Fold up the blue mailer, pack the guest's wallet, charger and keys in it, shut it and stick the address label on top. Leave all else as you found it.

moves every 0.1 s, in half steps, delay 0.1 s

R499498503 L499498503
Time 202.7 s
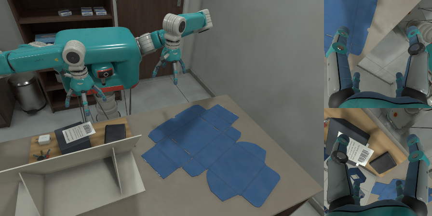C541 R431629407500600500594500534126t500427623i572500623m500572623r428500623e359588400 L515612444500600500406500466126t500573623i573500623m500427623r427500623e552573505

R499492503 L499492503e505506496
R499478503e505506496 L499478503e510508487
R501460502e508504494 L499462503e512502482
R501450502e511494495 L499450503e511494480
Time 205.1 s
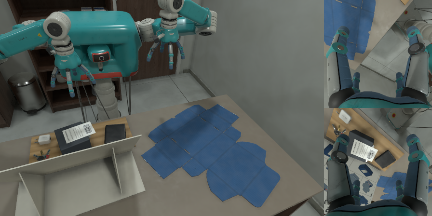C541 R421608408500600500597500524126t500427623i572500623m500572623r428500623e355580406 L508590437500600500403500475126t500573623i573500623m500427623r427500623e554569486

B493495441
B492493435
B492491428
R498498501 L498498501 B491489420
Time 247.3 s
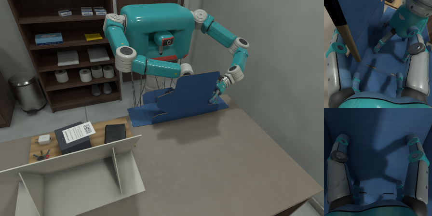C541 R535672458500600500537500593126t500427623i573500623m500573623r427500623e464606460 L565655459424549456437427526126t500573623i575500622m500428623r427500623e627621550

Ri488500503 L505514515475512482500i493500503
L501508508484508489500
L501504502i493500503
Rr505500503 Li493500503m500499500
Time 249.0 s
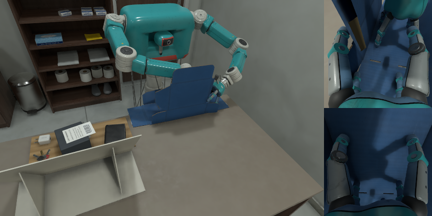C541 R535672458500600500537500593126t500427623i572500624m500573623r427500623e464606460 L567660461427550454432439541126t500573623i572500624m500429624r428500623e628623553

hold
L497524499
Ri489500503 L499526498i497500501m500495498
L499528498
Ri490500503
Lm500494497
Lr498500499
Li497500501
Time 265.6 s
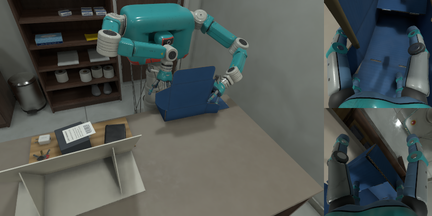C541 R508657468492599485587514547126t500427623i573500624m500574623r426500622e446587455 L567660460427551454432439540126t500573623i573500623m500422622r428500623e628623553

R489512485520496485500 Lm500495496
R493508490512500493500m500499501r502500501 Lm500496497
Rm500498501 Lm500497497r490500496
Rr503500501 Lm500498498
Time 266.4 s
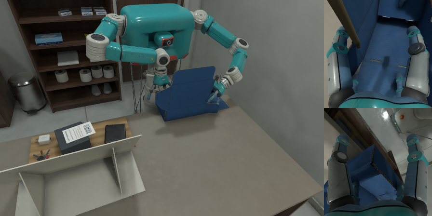C541 R507659466504600498586497551126t500427623i573500624m500575622r426500622e435591454 L567660460427551454432439540126t500573623i572500623m500422620r427500623e628623553

R496500495522504480500m500495501r505500502 Lm500503502
R497498497526504476500 Lm500504502
R498496494528504475500 Li500500501m500505503
R499496492526504476500m500501500r506500503 Lm500506503
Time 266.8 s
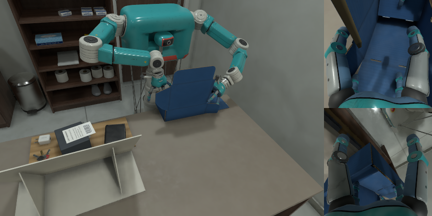C541 R507659467518598511585479548126t500427623i573500624m500570624r425500622e426595455 L567660460427551454432438540126t500573623i572500623m500423620r428500624e628623553

R502500480520502481500r507500503
R504502468512496488500m500502500 Lm500506503
R505504461504488498500m500502500 Li500500499
R504506459494480507500 Lm500507503r489500494
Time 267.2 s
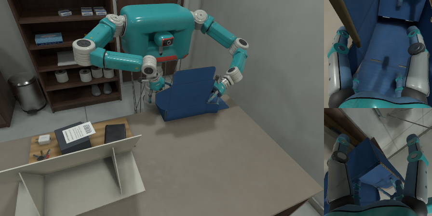C541 R508658464532592524580461545126t500427623i573500624m500571624r432500625e420599456 L567660460427551454432438540126t500573623i572500624m500424622r428500624e628623553

R500506465488476512500r498500500 Lm500507503
R496506471485474515500r496500499e534482494 Li501500500m500508504
R495506474483472516500r496500499
R496508476483472516500r496500499 Lm500509504
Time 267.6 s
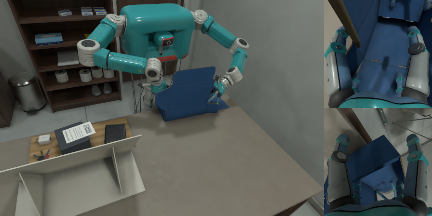C541 R508659457521595521574470561126t500427623i573500624m500573624r431500625e426598455 L567660460427551454432438539126t500573623i573500623m500425622r427500623e628623553

R496508476485472515500r496500499
R496508476484472513500r497500499 Lm500510504
R499510477484472513500r499500499
R499510477483472512500r500500499
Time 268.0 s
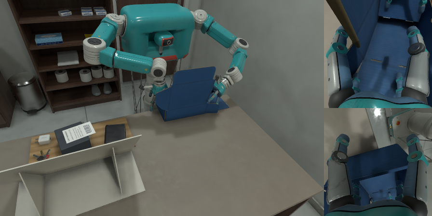C541 R507660452507599512560486578126t500427623i573500624m500573624r426500623e432595454 L567660460427551454432438539126t500573623i573500623m500425623r427500623e628623553

R501512478485472511500 Lm500511503
R503514481486476508500r501500500
R507516491493486503500r502500501
R510516498499496498500m500499500r503500501 Lm500511504
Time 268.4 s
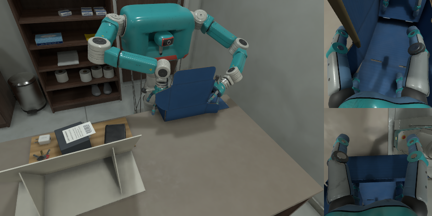C541 R507663447499600501544500590126t500427623i573500624m500573623r425500622e437595454 L567660460427551454432438539126t500573623i573500623m500426622r427500623e628623553

R506512499m500498500r503500501
Lm500512504
hold
Rm500497501r502500501
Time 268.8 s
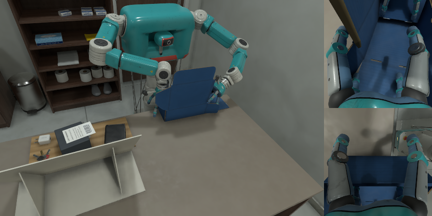C541 R508665447500600500542500591126t500427623i573500624m500574622r427500623e438596454 L567660460427551454432438539126t500573623i573500623m500426622r427500623e628623553

Rt500505500i495500500m500498501 Lr490500496
R501502497 Lm500512505
R501506497t500504500 Lm500513505
R500508496t500503500i497500500 L493528505r490500495
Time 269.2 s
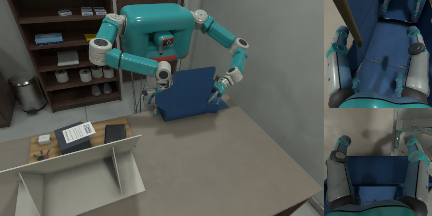C541 R508665447500600500542500591126t500431623i568500624m500574622r427500623e438596454 L567660460427551454432438539126t500573623i573500623m500426623r427500624e628623553

R502508495t500503500i497500500 Lr490500494
R502508495i497500499r501500500 Lr490500494
R500508496t500502499i497500499 Lr490500493
R500508496i497500499 Lr490500493
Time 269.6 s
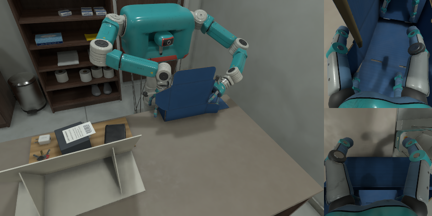C541 R509667446500600500542500591125t500435624i565500624m500574623r427500623e438597454 L567660460427551454432438539126t500573623i573500623m500427623r428500625e628623553

R502508495t500502500i495500500 Lr491500492
R502508495t500502500i495500500 Lr491500491
R502508495i495500500 Lr492500490
R500506496i495500500 Lm500512503r491500492
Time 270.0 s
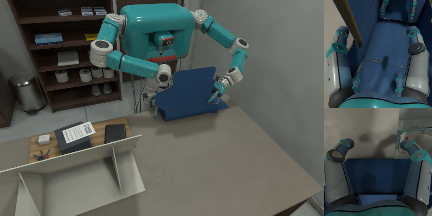C541 R509668446500600500542500591123t500437623i559500623m500574623r427500622e439598454 L567660460427551454432438540126t500573623i573500623m500428624r427500622e628623553

R500504496t500501500i495500500 Lr490500495
Rt500501500i495500500 Lm500510503r490500497
Rt500501500i495500500 Lm500509503r490500498
Rt500496500i495500500 Lr490500499
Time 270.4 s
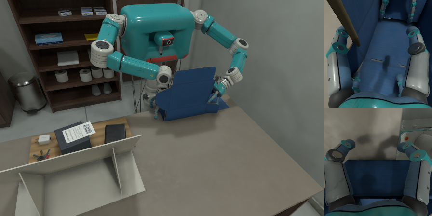C541 R509669445500600500542500591121t500439623i554500623m500574623r427500622e439599454 L567660460428551453432439540126t500573623i573500623m500429624r428500619e628623553

Rt500496500i495500500 Lm500508503r489500499
Ri495500500
Ri495500500 Lm500507502
Ri495500500 Lm500506502
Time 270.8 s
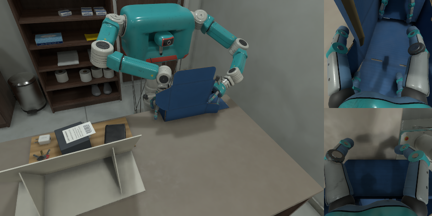C541 R509669445500600500542500591125t500435623i548500623m500574623r427500622e439599454 L568660460427551455433438540126t500573623i573500623m500430624r429500623e628623552

Ri495500500 Lr488500495
Ri495500500 Lm500505501
Ri495500500
Ri495500500 Lm500504501r487500494
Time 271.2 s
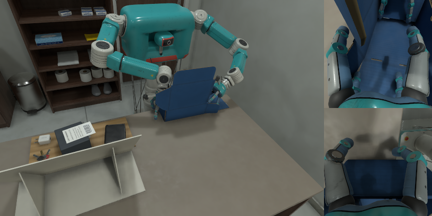C541 R509669445500600500542500591125t500435623i542500623m500574623r427500622e439599454 L568660460426551456433438540126t500573623i573500623m500430624r429500624e627623552

Ri495500500
Ri495500500 Lm500503501
Ri495500500 Lr486500493
Ri495500500 Lm500502501
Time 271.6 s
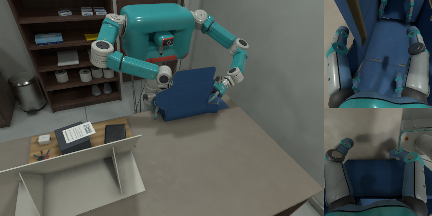C541 R509669445500600500542500591125t500435623i537500623m500574623r427500622e439599454 L568660460426551456433438540126t500573623i573500623m500430624r429500624e627623552

Ri495500500 Lr485500493
Ri495500500 Lm500501501
Ri495500500 Lr485500492
Ri495500500 Lm500500501r484500491
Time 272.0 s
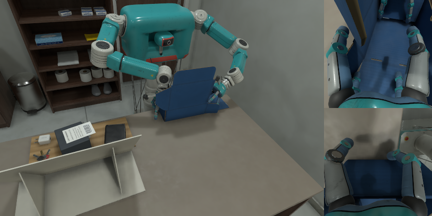C541 R509669445500600500542500591125t500435623i531500623m500574623r427500622e439599454 L568660460426551456433438540126t500573623i573500623m500430624r429500625e627623552

Ri495500500 Lm500499500
Ri495500500
Ri495500500 Lm500499499r483500491
Ri495500500 Lm500498499
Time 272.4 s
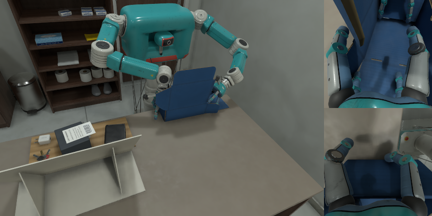C541 R509669445500600500542500591125t500435623i526500623m500574623r427500622e439599454 L568660460426551455433438540126t500573623i573500623m500430625r429500624e628623552

R500496500i495500500
Ri495500500 Lm500498499
R499496498i495500500 Lm500497498r482500490
Ri495500500
